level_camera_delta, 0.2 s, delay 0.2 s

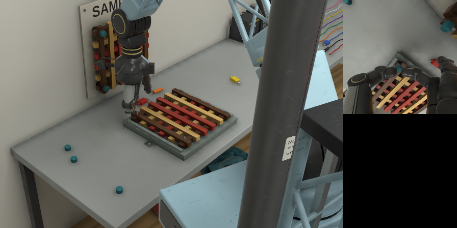R -98 765 1173, -1 100 -1, 12 1 99, 9, tips 0 -19 158, 30 101 173, 0 13 160, -30 107 171. Camera 1676, 1 56 83, 100 -2 0

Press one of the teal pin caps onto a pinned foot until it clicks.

R514504505499494499491t500502499i500500500m500495498r500505497
